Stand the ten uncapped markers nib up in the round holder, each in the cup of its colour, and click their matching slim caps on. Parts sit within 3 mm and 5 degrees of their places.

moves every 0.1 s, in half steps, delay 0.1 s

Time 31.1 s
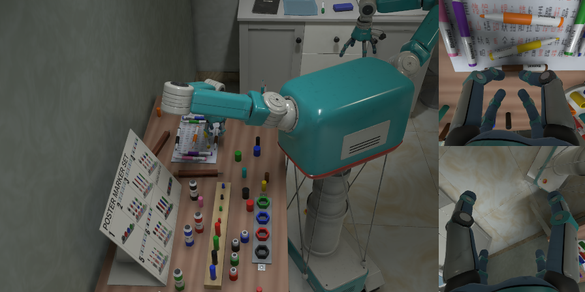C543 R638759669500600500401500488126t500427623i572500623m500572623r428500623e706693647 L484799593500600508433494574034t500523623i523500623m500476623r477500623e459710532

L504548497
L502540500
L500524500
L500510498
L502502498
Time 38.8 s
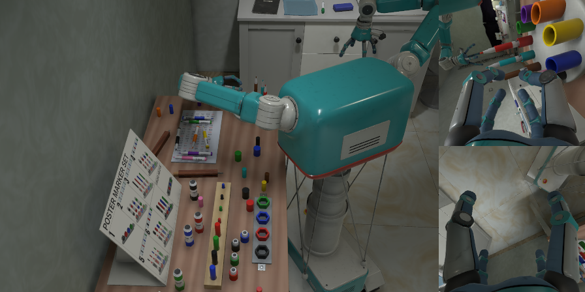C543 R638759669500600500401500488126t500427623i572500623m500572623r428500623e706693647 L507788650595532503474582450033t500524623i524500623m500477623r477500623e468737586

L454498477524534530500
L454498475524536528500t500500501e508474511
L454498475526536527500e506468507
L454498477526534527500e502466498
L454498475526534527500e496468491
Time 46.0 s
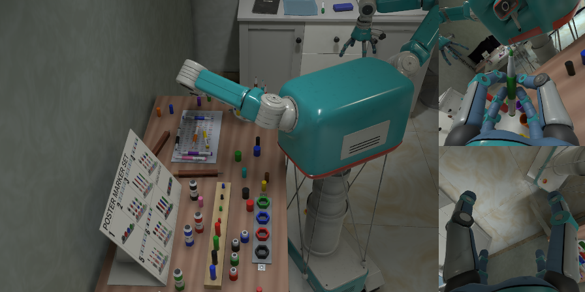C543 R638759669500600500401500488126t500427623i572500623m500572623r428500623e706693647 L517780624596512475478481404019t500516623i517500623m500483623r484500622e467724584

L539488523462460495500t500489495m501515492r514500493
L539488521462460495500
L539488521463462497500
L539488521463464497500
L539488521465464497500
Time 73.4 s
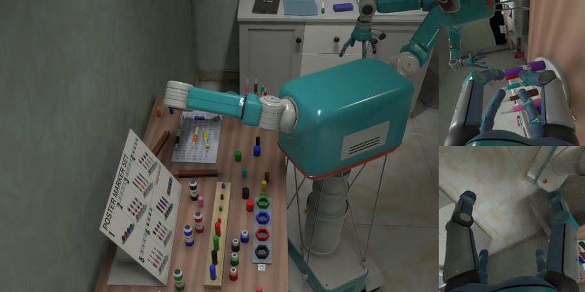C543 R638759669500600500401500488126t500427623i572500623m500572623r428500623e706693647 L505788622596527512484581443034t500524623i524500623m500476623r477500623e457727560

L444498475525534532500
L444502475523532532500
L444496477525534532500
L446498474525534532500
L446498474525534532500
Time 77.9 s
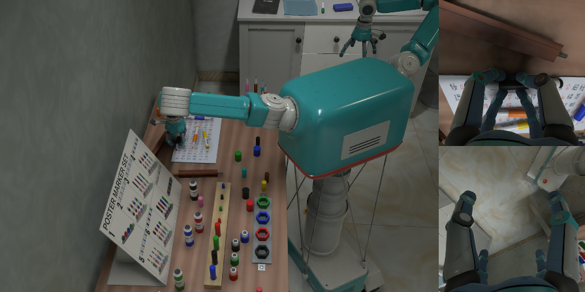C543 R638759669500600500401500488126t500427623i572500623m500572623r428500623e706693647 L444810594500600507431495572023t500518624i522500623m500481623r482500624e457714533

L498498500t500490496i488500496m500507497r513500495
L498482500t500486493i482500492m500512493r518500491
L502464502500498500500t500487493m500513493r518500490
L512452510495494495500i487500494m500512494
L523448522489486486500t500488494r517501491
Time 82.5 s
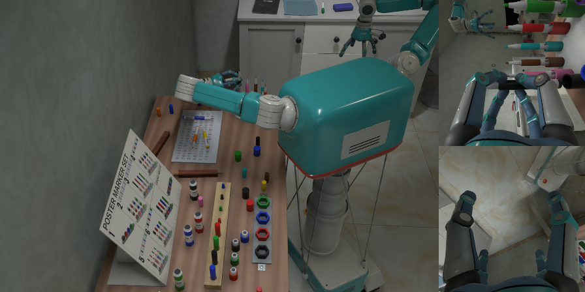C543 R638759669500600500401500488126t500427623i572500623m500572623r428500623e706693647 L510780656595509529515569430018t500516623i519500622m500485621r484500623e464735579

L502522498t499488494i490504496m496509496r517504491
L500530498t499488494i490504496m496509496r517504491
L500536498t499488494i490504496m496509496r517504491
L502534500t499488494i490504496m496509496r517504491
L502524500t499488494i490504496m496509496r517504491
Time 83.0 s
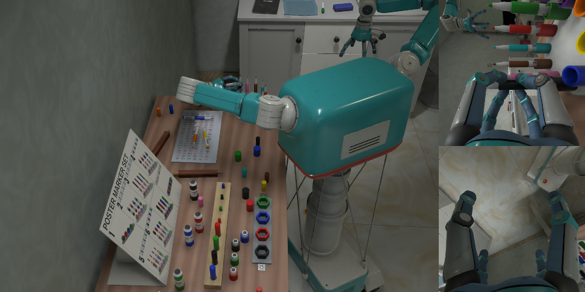C543 R638759669500600500401500488126t500427623i572500623m500572623r428500623e706693647 L510787656595511529514568428018t500516623i519500622m500484622r484500623e465739581

L502514498t499488494i490504496m496509496r517504491
Lt499488494i490504496m496509496r517504491
Lt499488494i490504496m496509496r517504491
Lt499488494i490504496m496509496r517504491
Lt499488494i490504496m496509496r517504491
L500498500t500494497i495502498m498505498r509502496
L498498498t500501500i499500500m500501500r501500500
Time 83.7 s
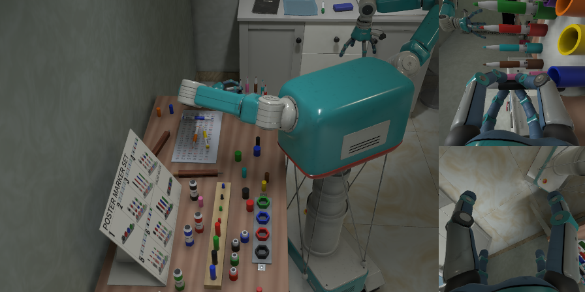C543 R638759669500600500401500488126t500427623i572500623m500572623r428500623e706693647 L510791656595511529514568428018t500516623i519500622m500484622r484500623e466742582

L495496497t500501500i501500500m500499500r499500500
L491494496t500502500i503500500m500497500r498500500
L482488493t500503500i504500500m500496500r497500500
L476478491t500505499i505500500m500494500r494500499
L470476484503504504500i505500500m500495500
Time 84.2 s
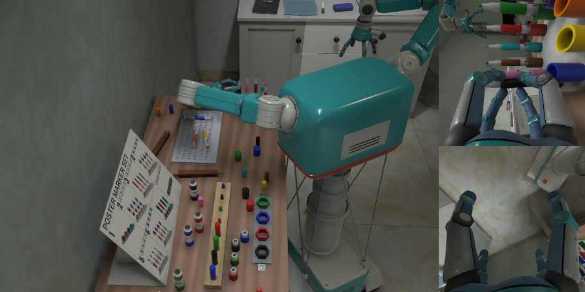C543 R638759669500600500401500488126t500427623i572500623m500572623r428500623e706693647 L507789654595511529515568428028t500521623i523500623m500480622r480500623e465741580

L468484472506510509500t500503500i501500500m500497501
L466492464513520516500
L467496460521530524500m500499501
L469496459526534529500
L469496457526536529500
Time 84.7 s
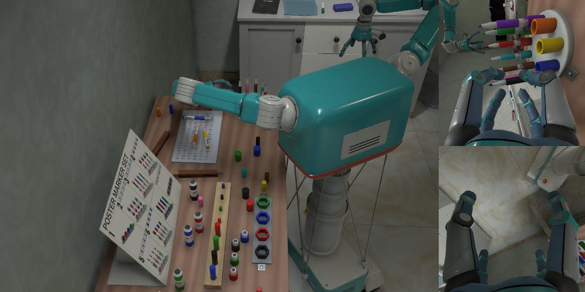C543 R638759669500600500401500488126t500427623i572500623m500572623r428500623e706693647 L498788646596522515492576436034t500524623i524500623m500477623r476500623e464738579

L468498455526536529500e500470502
L469498457526536529500
L469496457527536531500
L470496455527536531500
L471498457526536529500
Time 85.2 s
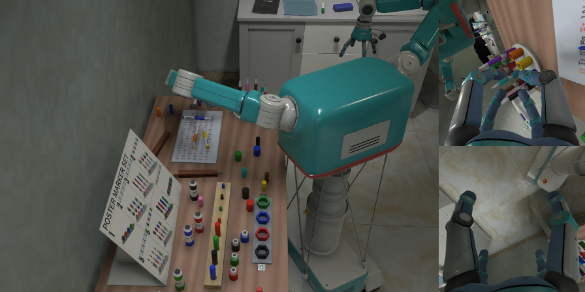C543 R638759669500600500401500488126t500427623i572500623m500572623r428500623e706693647 L490788634587548492452581466034t500524623i524500623m500476623r476500623e463729578

L471498457526536529500
L471498457526536529500
L470498455527534531500
L470498455527534531500
L470498455526536529500
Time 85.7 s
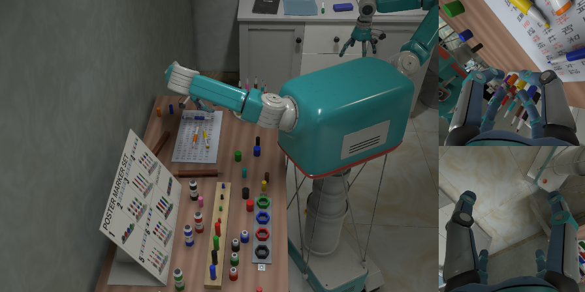C543 R638759669500600500401500488126t500427623i572500623m500572623r428500623e706693647 L481789622565574482425566505034t500524623i524500623m500476623r476500623e461719569

L470498455526536529500
L472498455526536529500
L472500455526536529500e498468441
L472500455527534531500
L472500455527534531500
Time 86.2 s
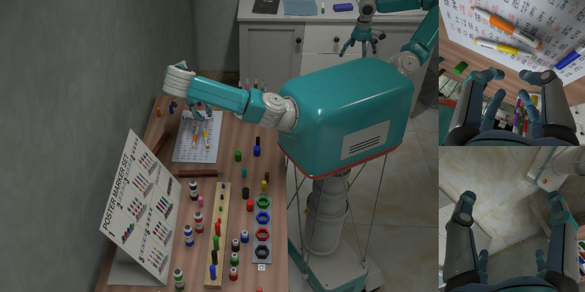C543 R638759669500600500401500488126t500427623i572500623m500572623r428500623e706693647 L472791610535593486419538545034t500524623i524500623m500476623r476500623e459710554

L470500455526536529500
L470502455524534530500
L470502455524532528500
L476504462521528522500
L485510475513520516500
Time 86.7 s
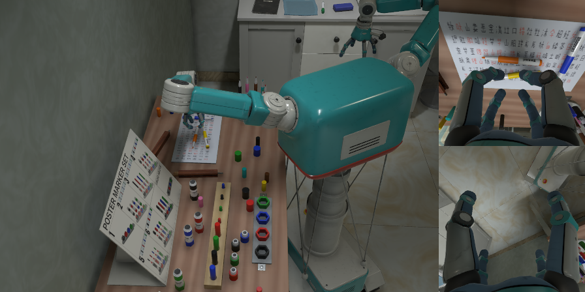C543 R638759669500600500401500488126t500427623i572500623m500572623r428500623e706693647 L463792598507600503432502574034t500524623i524500623m500476623r476500623e459708533

L493510487506510509500
L499504496503504504500
hold
hold
hold
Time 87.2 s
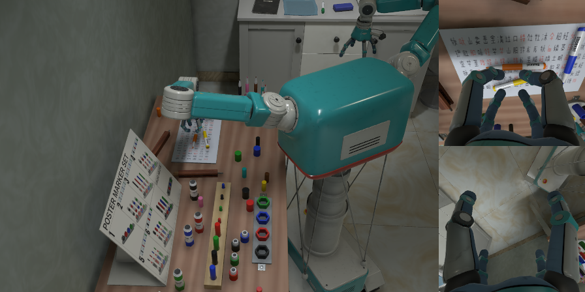C543 R638759669500600500401500488126t500427623i572500623m500572623r428500623e706693647 L462794596501600507438495578034t500524623i524500623m500476623r476500623e460710526

L500514500
L500534500500498500500
L502548500
L502552500
L502548498
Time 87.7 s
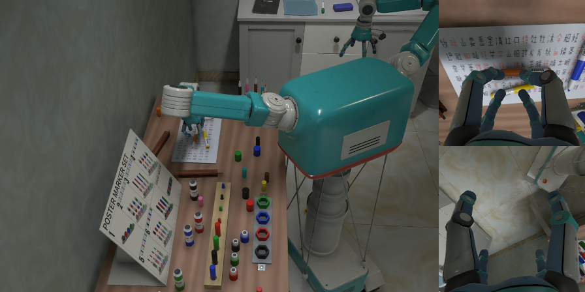C543 R638759669500600500401500488126t500427623i572500623m500572623r428500623e706693647 L462802596501600507437495578034t500524623i524500623m500476623r476500623e459711529

L500540498
L500524500
L500510500
hold
L502498498
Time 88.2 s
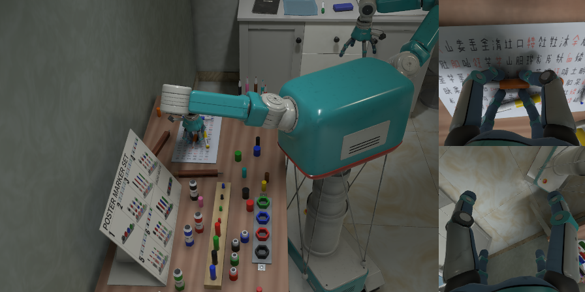C543 R638759669500600500401500488126t500427623i572500623m500572623r428500623e706693647 L462810596501600507437495578034t500524623i524500623m500476623r476500623e458713534

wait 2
L500500500t500496500i497500500m500504500r503500500
L500502500t500495500i496500500m500505500r504500500
L500502498t500495500m500505500
Lt500495500i496500500m500505500r504500500
Lt500495500i496500500m500505500r504500500
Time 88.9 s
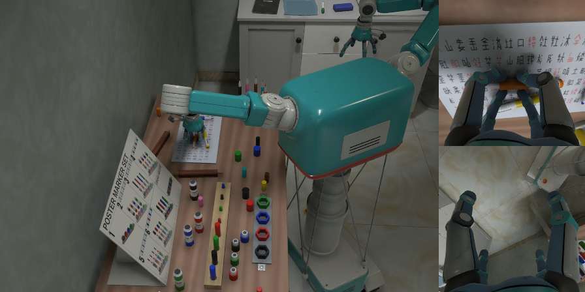C543 R638759669500600500401500488126t500427623i572500623m500572623r428500623e706693647 L462810596501600507437495578025t500519623i521500623m500481623r479500623e458713535

Lt500495500r504500500
L500500500t500498499i499500499m500502499r501500499
L500496500t500494497i493500497m500508497r507500497
L500482500t500490494i487500494m500514493r513500493
L502464500500498500500t500488494i485500493m500517492r516500492
L507454505495492495500
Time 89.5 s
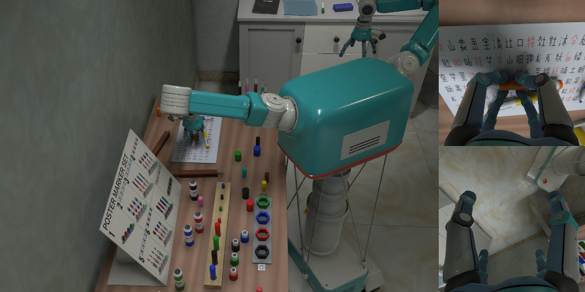C543 R638759669500600500401500488126t500427623i572500623m500572623r428500623e706693647 L462808596501600507437495578019t500516623i517500622m500483623r482500622e458713534

L512452510489486488500m500515492
L522458518481478479500
L533466522476470472500
L538468527473466469500
L538470527473466469500
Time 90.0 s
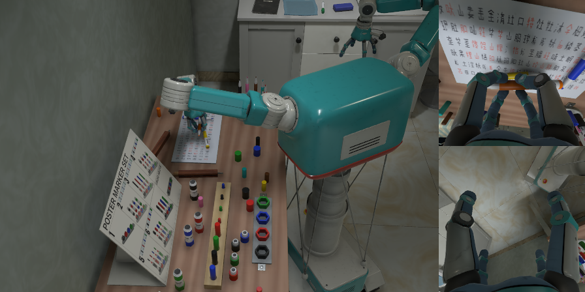C543 R638759669500600500401500488126t500427623i572500623m500572623r428500623e706693647 L468797600519598494424518563018t500516623i517500622m500484622r482500622e458710538

L538472527475466468500
L538474527475466468500
L540476527473466469500
L540476527473466469500
L540476527473466469500
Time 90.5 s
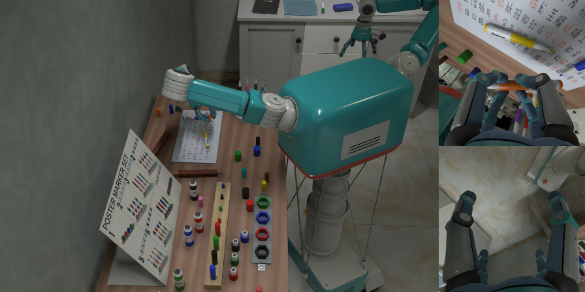C543 R638759669500600500401500488126t500427623i572500623m500572623r428500623e706693647 L480790608550585482420553528018t500516623i517500622m500484622r482500622e458712551

L540476527475466468500
L540478527475466468500
L542480526475466468500
L542482524473466469500
L542482524474466471500
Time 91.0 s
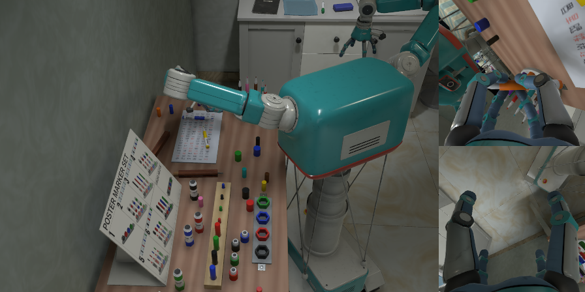C543 R638759669500600500401500488126t500427623i572500623m500572623r428500623e706693647 L493783616580558486440579485018t500516623i517500622m500484622r482500622e458717560

L544482526476466470500
L544482526475466468500
L544484526475466468500e500512510
L544486526473466469500e498514502
L546484525473466469500e497514496
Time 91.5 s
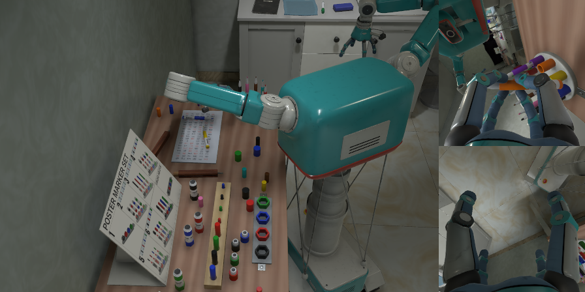C543 R638759669500600500401500488126t500427623i572500623m500572623r428500623e706693647 L504779623594533502471584454018t500516623i517500622m500484622r482500622e458721562

L546484523475466468500e496514493
Re500496500 L544484526476468470500e496516493
L541488522478470474500e494520491
L525502513484478481500e497516496
L509518502489486488500
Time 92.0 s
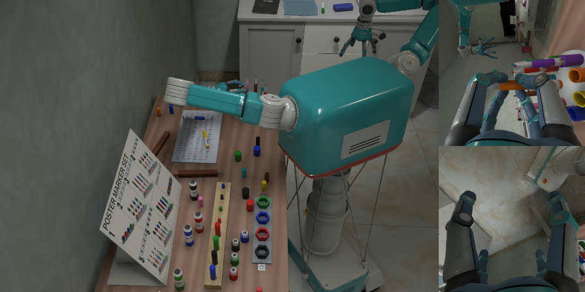C543 R638759669500600500401500488126t500427623i572500623m500572623r428500623e706693647 L515776631596509526512573433018t500516623i517500622m500484622r482500622e457726561

L502514500494492493500r513500494
hold
hold
hold
L502502498498500500500
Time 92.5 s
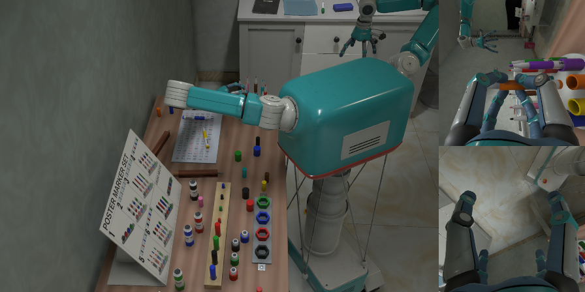C543 R638759669500600500401500488126t500427623i572500623m500572623r428500623e706693647 L515778631595507530516571431018t500515623i517500622m500484622r482500622e457728560

L502508498494500501500
L502510498493500504500
L502510498493500504500
L502518498
L502526498
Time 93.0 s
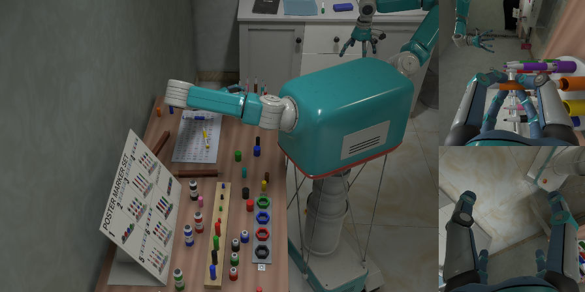C543 R638759669500600500401500488126t500427623i572500623m500572623r428500623e706693647 L516781631595510529515567427018t500515623i517500622m500484622r482500622e457728561

L500534500
L502536500
L502530498
L502520498
L500510498
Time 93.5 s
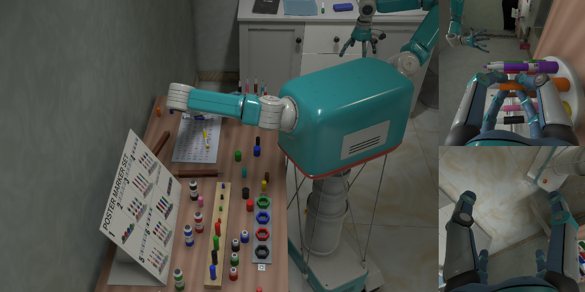C543 R638759669500600500401500488126t500427623i572500623m500572623r428500623e706693647 L516790631595510529515567427018t500515623i517500622m500484622r482500622e457733564

hold
hold
L498496498t500492496i490500496m499512494r510500496
L496496499t500497499i497500499m500504499r504500499
L493494497t500501500i501500500m500499500r499500500
L489492494t500502500i502500500m500498500r498500500
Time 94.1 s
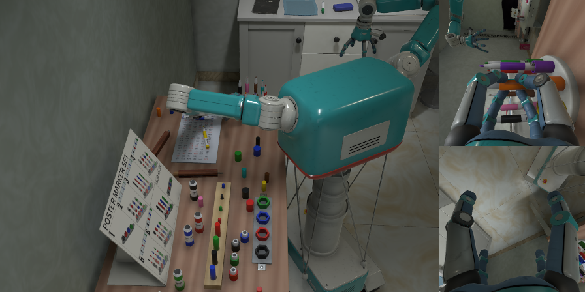C543 R638759669500600500401500488126t500427623i572500623m500572623r428500623e706693647 L515791631595510529515567427020t500516623i518500622m500483623r482500623e458734564

L480484492t500503500i503500500m500497500r497500500
L471478490t500504500i504500500m500496500r496500500
L464480483498504511500t500505500r498500500
L461488477498506521500m500497500r499500500
L460492473499508533500m500498500r499500500
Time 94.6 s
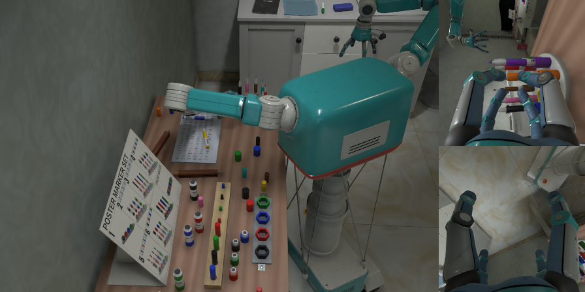C543 R638759669500600500401500488126t500427623i572500623m500572623r428500623e706693647 L507788627595517527509567427031t500522623i522500622m500478623r478500623e457729559

L459496470498510541500t500501500i501500501
L459496470497510546500m500499500
L459498472497512547500
L458498476497512547500
L455498481497512546500
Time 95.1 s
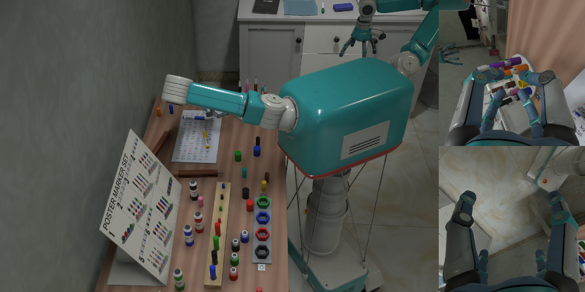C543 R638759669500600500401500488126t500427623i572500623m500572623r428500623e706693647 L496788620584552519477563426033t500523623i524500623m500477623r477500623e457718553

L454500487497512546500e506472489
L454500495497510546500e504480491
L455500507497510547500e507478507
L457502517495512548500e509482523
L460502526495512548500e510484531
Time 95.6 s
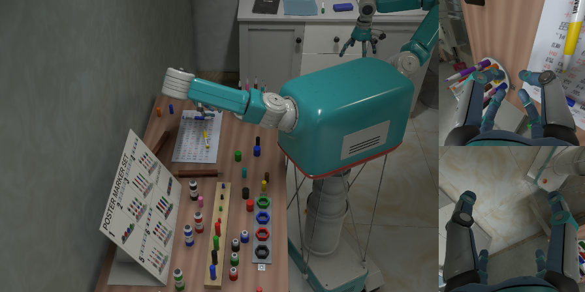C543 R638759669500600500401500488126t500427623i572500623m500572623r428500623e706693647 L483790619555583509447544428033t500523623i524500623m500477623r477500623e459709550

L461502530497512547500
L464502534497512547500
L466502535497510546500e515486544
L468502535497510546500e515492544
L468504533499510543500e520488547
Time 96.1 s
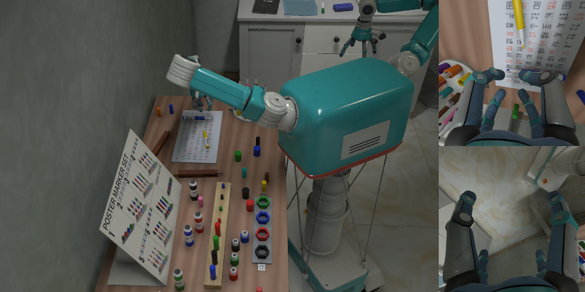C543 R638759669500600500401500488126t500427623i572500623m500572623r428500623e706693647 L472791628516599502427513433033t500523623i523500623m500477623r477500623e463705561

L478508523499508535500e518490539
L490510512499506523500e510502529
L496508503e503506514
hold
L500498498500500502500
